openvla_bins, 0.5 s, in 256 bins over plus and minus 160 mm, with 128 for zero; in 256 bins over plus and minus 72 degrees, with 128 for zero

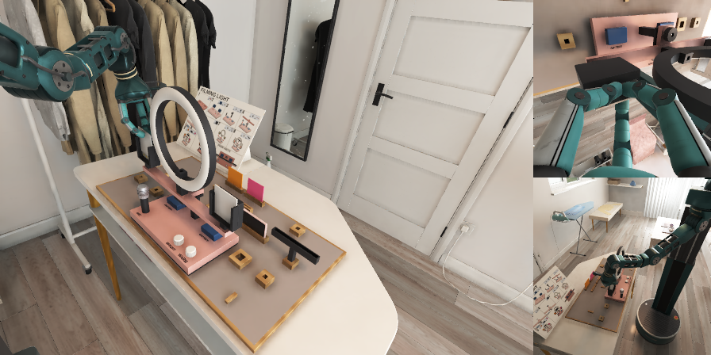R -353 -133 806, 23 96 19, 23 14 -96, 1, tips 0 -7 152, 6 4 152, -10 6 152. Base. Camera 595, 11 -85 -51

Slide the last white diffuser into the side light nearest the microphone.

128 129 129 128 128 128 18 128 117 131 139 134 132 116 135 132 128 128 128
